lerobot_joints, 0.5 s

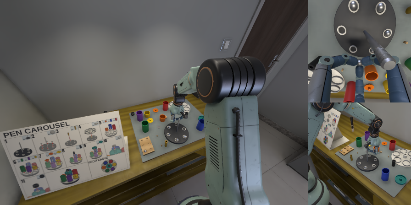R joints 18 23 102 3 49 -83, 458 -150 88, 0 1 -100, 46 89 1, 10, tips 0 -13 132, 11 7 132, -11 6 132. Torso joints 293. Base. Camera 51 177 649, 72 -30 -62, -38 -93 0
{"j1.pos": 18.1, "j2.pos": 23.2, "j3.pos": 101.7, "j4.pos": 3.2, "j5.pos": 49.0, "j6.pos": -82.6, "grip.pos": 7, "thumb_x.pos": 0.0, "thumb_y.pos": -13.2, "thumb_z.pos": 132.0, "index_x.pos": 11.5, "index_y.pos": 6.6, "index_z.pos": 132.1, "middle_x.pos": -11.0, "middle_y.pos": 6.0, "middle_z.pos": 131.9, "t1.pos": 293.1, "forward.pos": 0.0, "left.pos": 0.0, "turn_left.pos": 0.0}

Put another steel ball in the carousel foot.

{"j1.pos": 20.2, "j2.pos": 26.4, "j3.pos": 103.0, "j4.pos": 3.2, "j5.pos": 44.5, "j6.pos": -84.9, "grip.pos": 0, "thumb_x.pos": 0.0, "thumb_y.pos": -4.8, "thumb_z.pos": 126.5, "index_x.pos": -1.1, "index_y.pos": -0.6, "index_z.pos": 123.0, "middle_x.pos": 0.4, "middle_y.pos": -0.2, "middle_z.pos": 123.4, "t1.pos": 293.1, "forward.pos": -0.1, "left.pos": 0.1, "turn_left.pos": 0.0}
